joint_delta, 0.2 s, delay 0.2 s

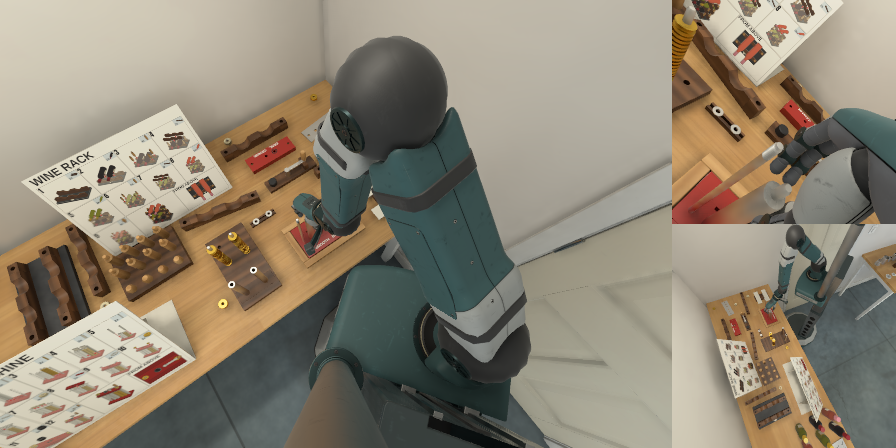R joints -58 39 139 -36 -1, 266 357 161, 2 1 -100, 52 85 2, 38, tips 15 20 125, 24 74 125, 6 73 125. Torso joints 798. Base. Head 18 69. Camera -7 191 924, 34 11 -93, 31 -95 0

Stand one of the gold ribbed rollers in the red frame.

R501420520561499501t500499500i500500500m500500500 B500500500 E499500
